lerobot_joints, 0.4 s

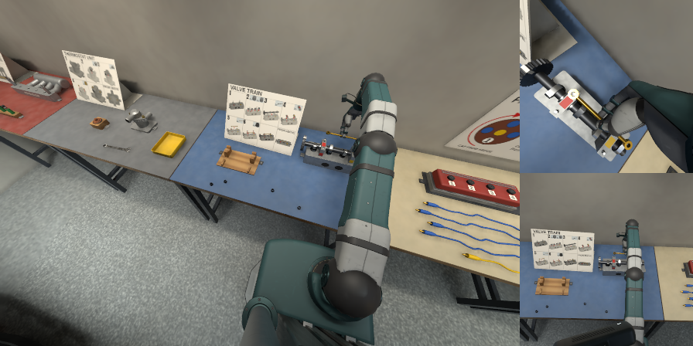R joints 5 68 30 84 -5, 701 -40 177, -63 0 -78, 78 0 -63, 2, tips 14 38 124, 21 55 125, 4 55 125. Torso joints 702. Base. Camera 8 191 781, 52 14 -84, 26 -97 0
{"j1.pos": 4.7, "j2.pos": 67.6, "j3.pos": 29.9, "j4.pos": 84.4, "j5.pos": -4.9, "grip.pos": 2, "thumb_x.pos": 14.4, "thumb_y.pos": 37.5, "thumb_z.pos": 124.3, "index_x.pos": 20.5, "index_y.pos": 54.8, "index_z.pos": 125.5, "middle_x.pos": 3.8, "middle_y.pos": 54.7, "middle_z.pos": 125.5, "t1.pos": 702.1, "forward.pos": 0.0, "left.pos": 0.0, "turn_left.pos": 0.0}

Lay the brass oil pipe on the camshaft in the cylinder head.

{"j1.pos": 4.7, "j2.pos": 66.7, "j3.pos": 32.8, "j4.pos": 82.2, "j5.pos": -4.9, "grip.pos": 0, "thumb_x.pos": 15.1, "thumb_y.pos": 52.7, "thumb_z.pos": 119.2, "index_x.pos": 20.0, "index_y.pos": 44.8, "index_z.pos": 121.6, "middle_x.pos": 4.2, "middle_y.pos": 49.2, "middle_z.pos": 122.9, "t1.pos": 702.1, "forward.pos": 0.1, "left.pos": 0.0, "turn_left.pos": 0.0}
